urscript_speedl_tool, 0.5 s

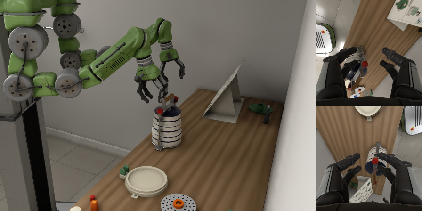R 0 440 1115, 28 96 7, -87 22 44, 42, tips 18 -29 147, 18 29 146, -18 29 147, -18 -29 147. L 91 446 1421, 26 96 -4, 96 -26 5, 59, tips 19 38 147, 18 -37 147, -18 -37 147, -18 37 147. Base. Camera 724, 1 39 92, 100 -3 0

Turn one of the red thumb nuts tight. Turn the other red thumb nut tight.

speedl(in_tool([0.011, -0.004, -0.009, -0.03, 0.02, 0.00]), a=5) # right
rq_move(170) # right
set_thumb([0.000, 0.000, 0.000]) # right
set_index([0.000, 0.000, 0.000]) # right
set_middle([0.000, 0.000, 0.000]) # right
set_ring([0.000, 0.000, 0.000]) # right
speedl(in_tool([0.000, 0.001, 0.001, 0.00, 0.00, 0.00]), a=5) # left
rq_move(134) # left
set_thumb([0.000, 0.000, 0.000]) # left
set_index([0.000, 0.000, 0.000]) # left
set_middle([0.000, 0.000, 0.000]) # left
set_ring([0.000, 0.000, 0.000]) # left
set_base([0.000, 0.000, 0.000])
